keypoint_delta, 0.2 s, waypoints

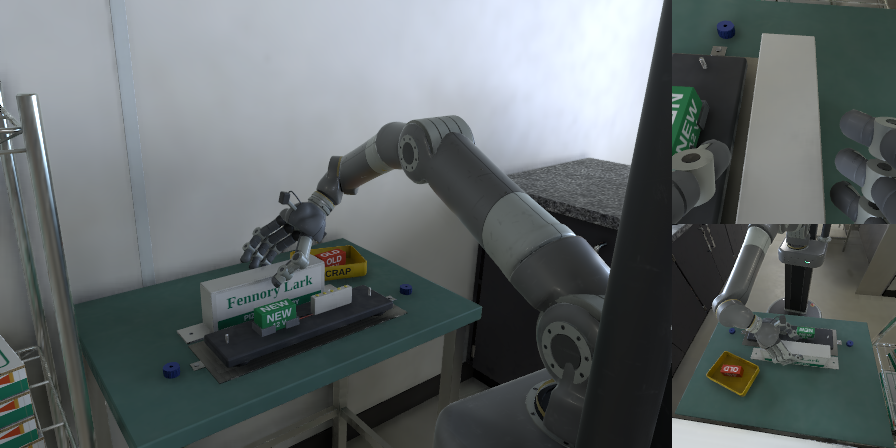R -145 485 1083, -61 66 -44, -59 0 81, 78, tips 0 -52 176, 30 49 178, 0 49 178, -30 49 178. Camera 591, 0 33 94, 100 -1 0

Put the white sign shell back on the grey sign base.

R501521501497500504503500496t500504500i500496500m500496500r500496500
